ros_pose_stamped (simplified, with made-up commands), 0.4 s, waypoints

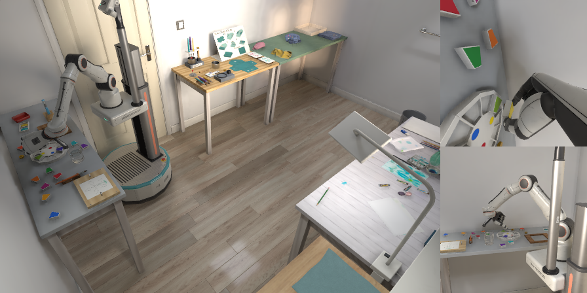R 684 150 76, -2 -74 -67, 100 -3 0, 22, tips 21 36 176, 22 95 178, 9 64 89, -15 60 80, -31 59 73. Base. Camera 939 1868 1196, -58 -51 -64, -66 75 0
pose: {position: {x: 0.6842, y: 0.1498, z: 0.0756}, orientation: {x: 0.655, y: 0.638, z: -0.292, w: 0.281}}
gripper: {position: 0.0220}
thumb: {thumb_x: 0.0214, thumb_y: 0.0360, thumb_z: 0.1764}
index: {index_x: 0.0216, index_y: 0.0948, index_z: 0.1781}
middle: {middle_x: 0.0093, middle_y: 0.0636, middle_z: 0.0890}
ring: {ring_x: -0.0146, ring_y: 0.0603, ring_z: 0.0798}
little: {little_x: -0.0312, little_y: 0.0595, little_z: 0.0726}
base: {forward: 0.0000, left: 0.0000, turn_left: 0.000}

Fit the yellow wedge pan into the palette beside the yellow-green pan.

pose: {position: {x: 0.6854, y: 0.1355, z: 0.0679}, orientation: {x: 0.695, y: 0.590, z: -0.306, w: 0.275}}
gripper: {position: 0.0065}
thumb: {thumb_x: 0.0224, thumb_y: 0.0476, thumb_z: 0.1742}
index: {index_x: 0.0230, index_y: 0.0838, index_z: 0.1754}
middle: {middle_x: 0.0093, middle_y: 0.0629, middle_z: 0.0891}
ring: {ring_x: -0.0148, ring_y: 0.0599, ring_z: 0.0803}
little: {little_x: -0.0303, little_y: 0.0586, little_z: 0.0731}
